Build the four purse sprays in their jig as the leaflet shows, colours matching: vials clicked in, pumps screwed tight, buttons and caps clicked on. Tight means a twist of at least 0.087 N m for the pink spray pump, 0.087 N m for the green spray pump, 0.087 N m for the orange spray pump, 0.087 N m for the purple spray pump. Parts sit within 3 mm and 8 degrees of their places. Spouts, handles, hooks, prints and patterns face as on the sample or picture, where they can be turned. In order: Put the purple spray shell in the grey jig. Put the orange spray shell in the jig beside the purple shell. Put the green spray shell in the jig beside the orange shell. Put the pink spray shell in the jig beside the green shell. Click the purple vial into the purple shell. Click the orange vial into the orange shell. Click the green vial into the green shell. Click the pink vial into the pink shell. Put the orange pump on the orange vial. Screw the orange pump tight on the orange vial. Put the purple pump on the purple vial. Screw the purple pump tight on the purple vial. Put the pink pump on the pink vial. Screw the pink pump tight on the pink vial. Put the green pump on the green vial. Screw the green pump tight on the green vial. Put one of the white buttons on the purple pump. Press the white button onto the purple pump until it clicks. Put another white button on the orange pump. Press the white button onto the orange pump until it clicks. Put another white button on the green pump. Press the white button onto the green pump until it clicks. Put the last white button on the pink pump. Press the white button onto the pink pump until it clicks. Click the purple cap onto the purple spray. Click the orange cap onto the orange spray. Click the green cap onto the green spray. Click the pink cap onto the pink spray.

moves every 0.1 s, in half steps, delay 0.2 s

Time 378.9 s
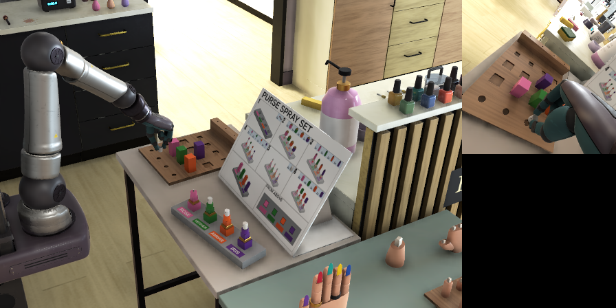C531 R444736657500600500588500548002t515534625i516557626m506544566r490541559l478540553e386629583

R531486431500468498500
R527488442500468498500
R526488446500468498500
R524490448500466500500e502498471
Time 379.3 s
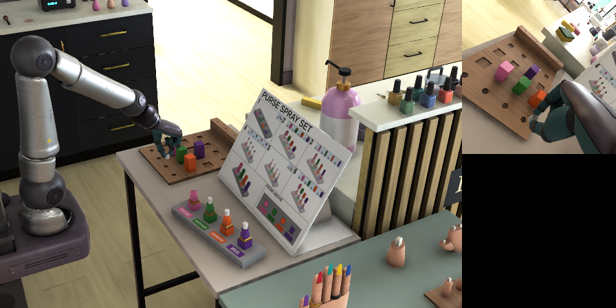C531 R451733643500600500579501561002t515534625i516557626m506544566r490541559l478540553e385627572

R523490451500464500500e507498474
R523490451500460500500e510500478
R525488450502460500500e511500482
R525488450502460500500e513502485
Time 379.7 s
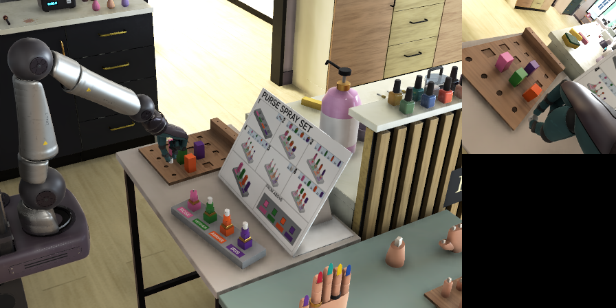C531 R454732635500600499566501575002t515534625i516557626m506544566r490541559l478540553e385627567

R532486436502448500500
R540482416502430500500
R551478398502416500500
R555478387502410500500
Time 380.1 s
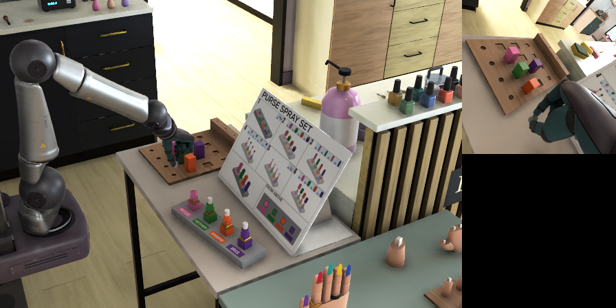C531 R459730626499600499545501589002t515534625i516557626m506544566r490541559l478540553e387627565

R556482383502416498500
R552486385500428500500
R543492402500444500500
R534500424500462500500
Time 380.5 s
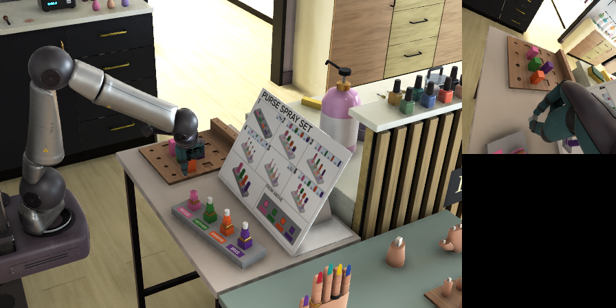C531 R468726608501600500499500600002t515534625i516557626m506544566r490541559l478540553e398629560

R519504451
R509502476498490500500
R502500489
hold
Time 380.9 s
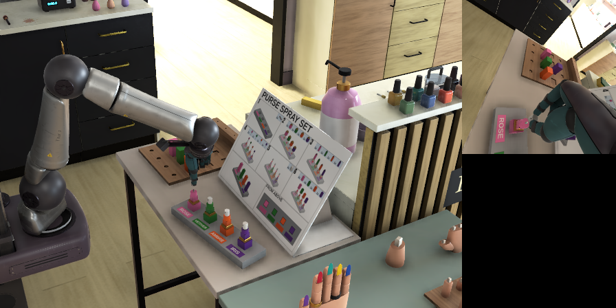C531 R474726596501600500478500598002t515534625i516557626m506544566r490541559l478540553e407632555

R500500498500500500500
hold
R498500500t502508498m500501500r500501500
R498506500504500501500
R498514500507500503500
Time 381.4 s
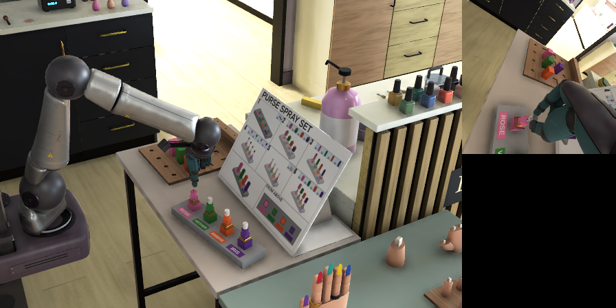C531 R474726596500600500477500597002t515534625i516557626m506544566r490541559l478540553e408632555

R498522500507500503500
R498524498
R498518498
hold
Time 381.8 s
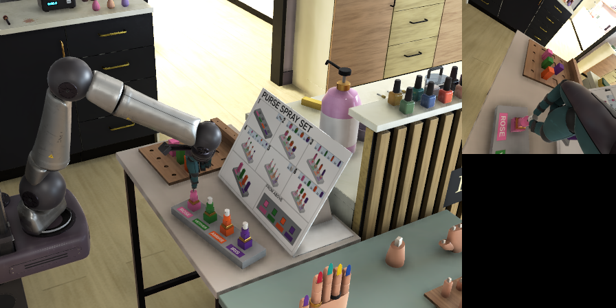C531 R474728596499600502477497597002t516534625i516557626m506544566r490542559l478540553e410633554

hold
hold
Rt501505499i501495499
Rt500501500i500499500
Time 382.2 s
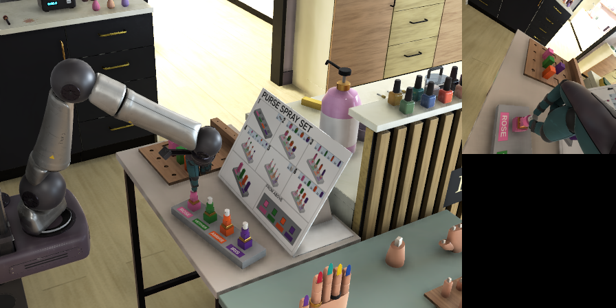C531 R474731596499600503477497597002t516534625i516557626m506544566r490542559l478540553e411634554

Rt500499500i500501500
Rt500497500i500503500
Rt500495499i499506499
Rt500493500i499509499m500499503r500499503l500500502
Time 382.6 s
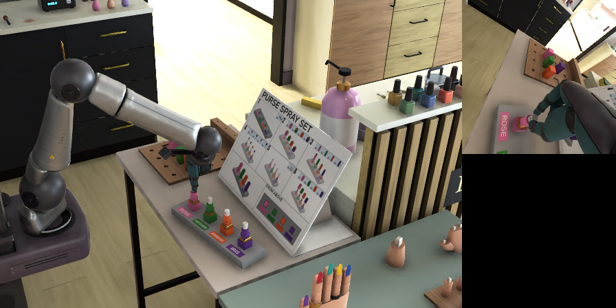C531 R474731596499600503477497597004t516533625i516558627m506544566r490542559l478540553e411634554

Rt499497500i499505499m500499505r500499505l500500503
Rt499500500m500499505l500500503
R498496500i500499500m500500504r500499503l500500502
R498488500r500500502l500500502
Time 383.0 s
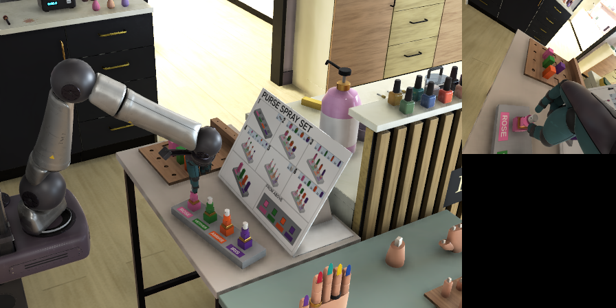C531 R474731596499600503477497597013t515527625i515566626m507544569r490541562l478540555e411634554

R498482498t500501500m500500502r500500502
R499478494498500498500
R502480487493500497500l501500501
R504488477
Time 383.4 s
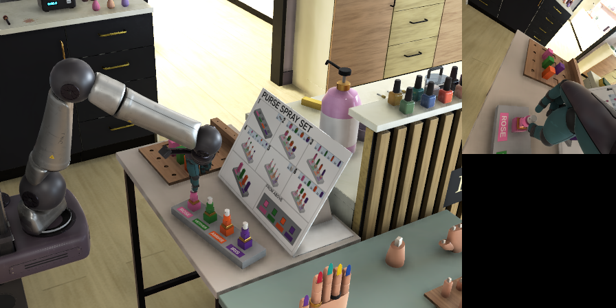C531 R474730596499600503477497597011t515529624i515565626m507543573r490540565l478540558e411633554

R505496473l501499501
R504504477
R501510485
R500516492
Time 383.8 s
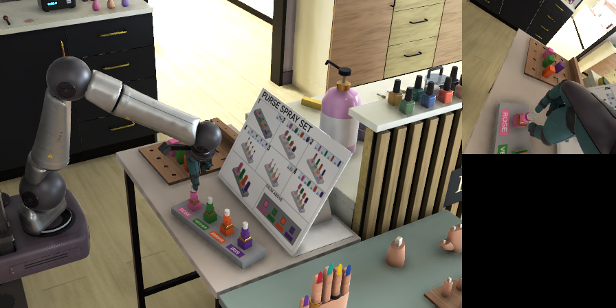C531 R474727593500600500477500597010t515529624i515565626m507543574r490540566l479540559e409633554

R501520496
R501526494
R501534494
R502538491
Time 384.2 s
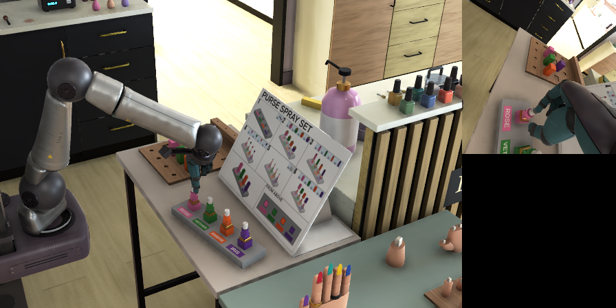C531 R475728592500600501477499597010t515529624i515565625m507543574r490540566l479539559e410633554

R502538491
hold
R502534491
R503526493
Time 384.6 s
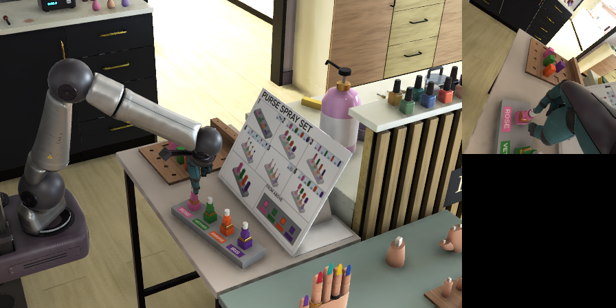C531 R475729592500600503476497597010t515529624i515564624m507543574r490540566l479539559e411634553

R501516496i499502502
R502504498
R500492498
R500484500
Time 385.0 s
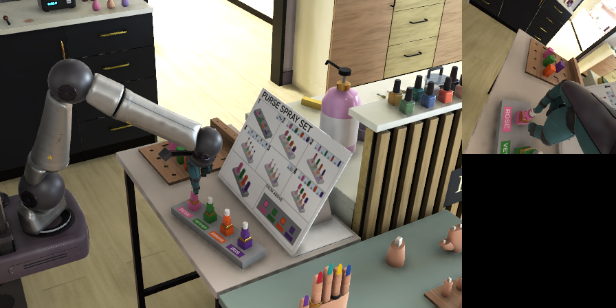C531 R475729592500600502476498597010t515529624i515565625m507543574r490540566l479539559e411634553

R498480500
R496480501i500499500
Ri500499499
Ri500499499
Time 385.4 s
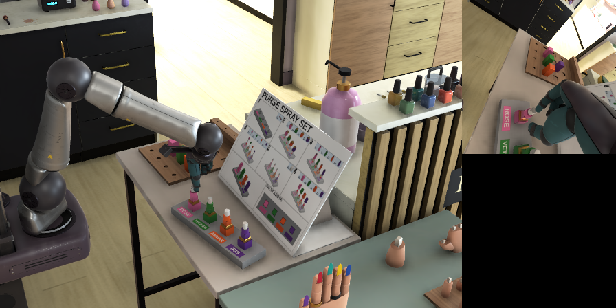C531 R475727591500600500477499597011t515529624i515566626m507543574r490540566l479539559e409633554

hold
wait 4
R498502500
hold
hold
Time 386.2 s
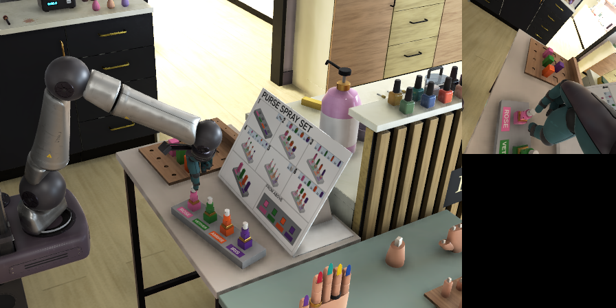C531 R475726592500600500477500597010t515529624i515565625m507543574r490540566l479539559e408633554

hold
R498496500t500499500i500501500
R498486509500504500500t500491500i500509500
R498474523500508500500
R497472556500518500500t500493500i500507500
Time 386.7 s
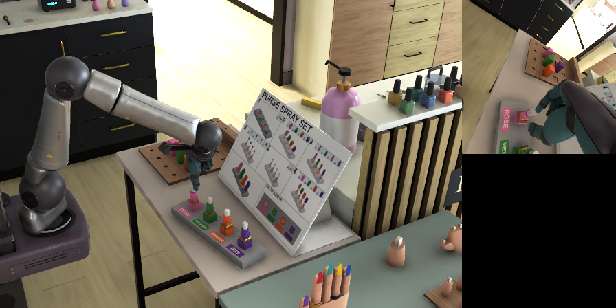C531 R475726592500600500477500597011t515528624i515565625m507543574r490540566l479539559e409633554

R495478589500530500500
R495490615500544500500
R493498630500556500500
R495506636502566498500
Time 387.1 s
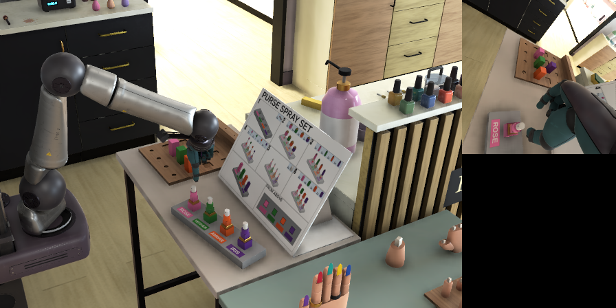C531 R474722602500600500488500599023t515520625i515574625m507543574r490540566l479539559e406631557

R495510636502572498500
R494514634500576498500
R493514630500576498500
R496512621502572498500
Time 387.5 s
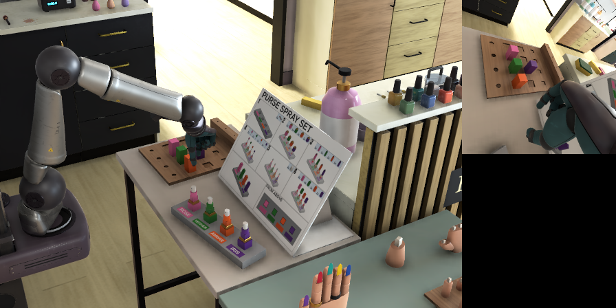C531 R474723624500600499525501597024t515520625i515574625m507543574r490540566l479539559e401630562

R496512613504564497500
R497512605504558497500
R496514603502554498500
R497516605502552498500
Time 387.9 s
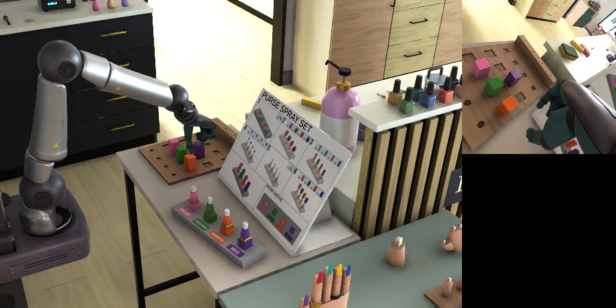C531 R473726644499600499560501580024t515520625i515574625m507543574r490540566l479539559e400630571

R495520607502550498500
R495526609502548498500e487532617
R495532597502540498500
R496534572502528498500
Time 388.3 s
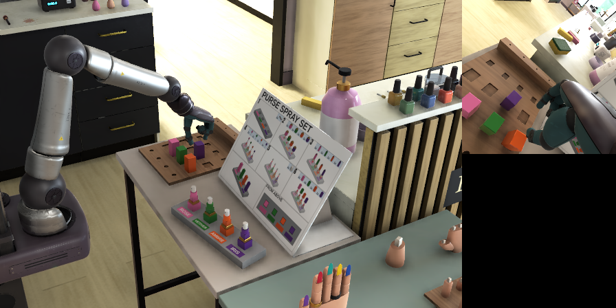C531 R473729661499600499581501559024t515520625i515574625m507543574r490540566l479539559e399632586

R498530543502518498500
R498518519
hold
R498500500500500500500
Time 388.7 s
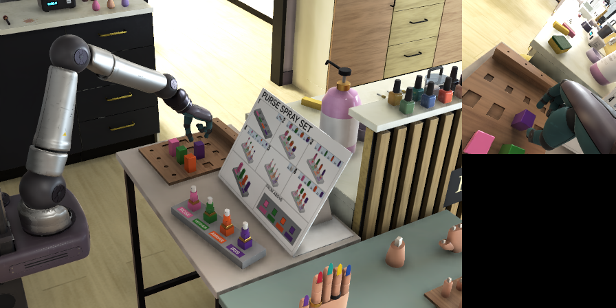C531 R473735673500600500589500546024t515520625i515574625m507543574r490540566l479539559e397637601

R500500498
hold
hold
hold
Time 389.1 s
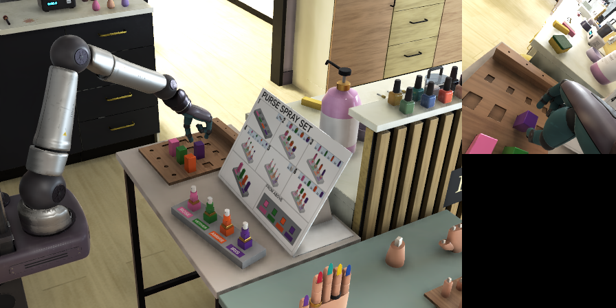C531 R472735673500600500589500545024t515520625i515574625m507543574r490540566l479539559e397638603

hold
R499498496
hold
R499496496
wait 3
R500512498
R500524498
R499534496
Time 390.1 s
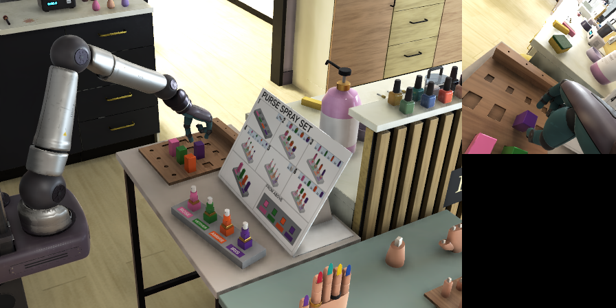C531 R473735673500600500589500545024t515520625i515574625m507543574r490540566l479539559e397638603

R499534496
R499524496
hold
hold
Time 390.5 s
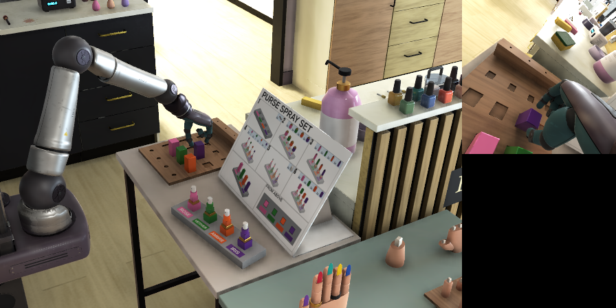C531 R473740673500600500589500545024t515520625i515574625m507543574r490540566l479539559e398639605

hold
hold
Rt500506500i500495500
hold
Rt500506500i500495500
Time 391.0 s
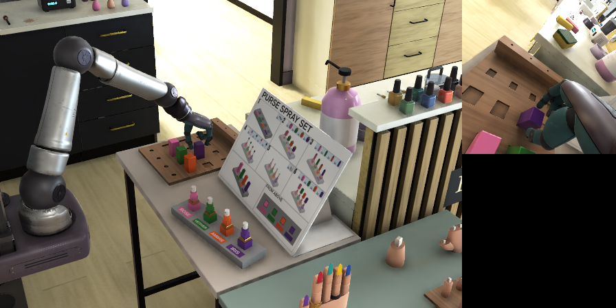C531 R473742673500600500589500545024t515520625i515574625m507543574r490540566l479539559e398640606

R500498498t500505500i500495500
Rt500505500i500495500
Rt500505500i500495500
Rt501508498i501492498
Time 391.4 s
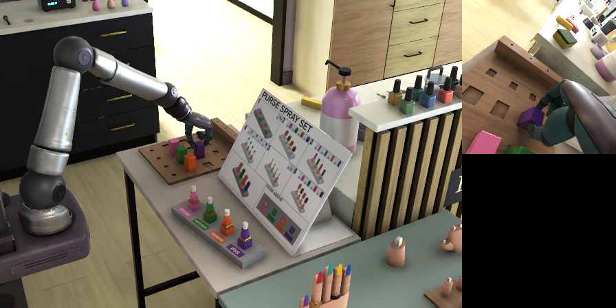C531 R473742673500600500589500545013t515527625i515568626m507543574r490540566l479539559e398640606

Rt503523491i504477491m500500498r500500497l500500498
Rt505537483i507464483m500500497
Rt505539480i507462480m500500497r500500497l501500497
R500488498t505540481i507462480m500500497r500500497
R500470498m500500497r500500497l501501498
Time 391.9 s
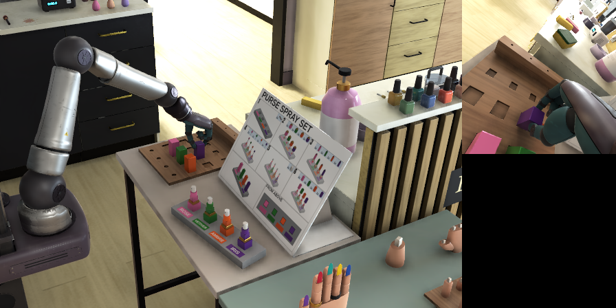C531 R473742673500600500589500545010t515529624i516565625m507543572r490540564l479539558e398640606

R504450481t505539481m500500497r500500497l500500498
R514438450m500500497r500500497l500500498
R524436418500496500500
R531444392500494500500m500500497r500501497l500501498
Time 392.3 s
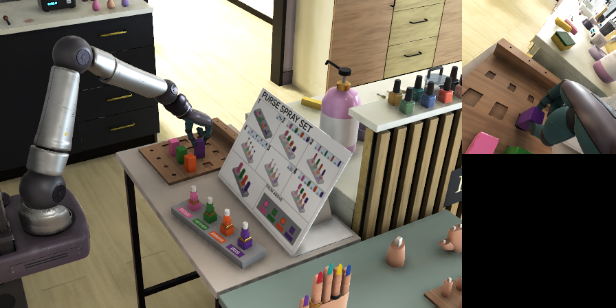C531 R473738673500600500589500545010t515530624i515565625m507543568r490540561l479540555e398638604

R536454376500494500500
R539462370500492500500
R539468368500492500500m500501498r500501499l500501499
R540470365500490500500
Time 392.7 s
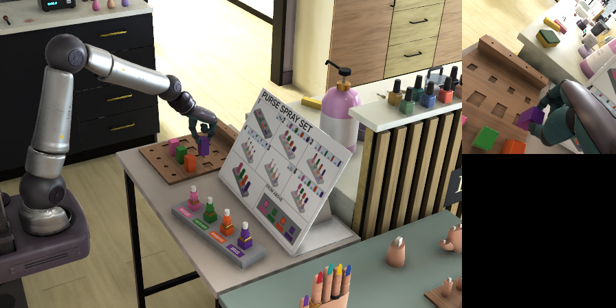C531 R478729657500600500588500547010t515530624i515565625m507543565r490541558l478540552e398633590

R538472366500490500500
R540474365500490500500m500501499r499501499l500501499
R540474365500490500500
R540474365500488500500
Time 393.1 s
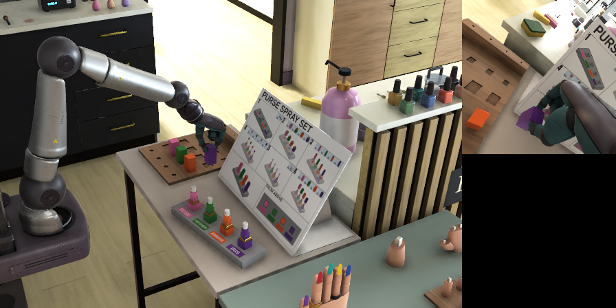C531 R484724636500600500586500551010t515530624i515565625m507544563r490542557l478541552e397630577

R540474365500488500500
R540474365500488500500
R540474365500488500500
R540474365500488500500
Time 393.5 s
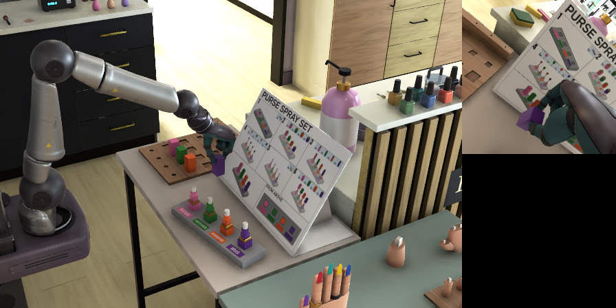C531 R491720614500600500582500557010t515530624i515565625m507545562r490542556l478542551e397629568

R540474365500490498500
R540476365500490498500
R538478366500492500500
R540480365500492500500
